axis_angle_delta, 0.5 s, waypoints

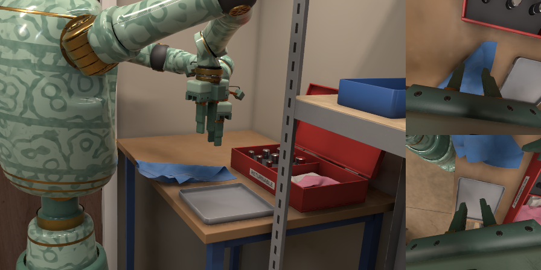R 341 -185 188, -1 2 -100, 91 41 0, 28. L 442 -34 108, -1 0 -100, -2 -100 0, 36. Base. Camera -117 -1176 449, 40 88 -25, 91 -40 5

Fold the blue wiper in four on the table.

right position: 0.1 -0.2 0.3; rotation: -0.75 0.04 0.66 1.3
left position: 0.5 -0.4 0.0; rotation: -0.58 -0.51 -0.63 0.8
base: 0.0 0.0 0.0
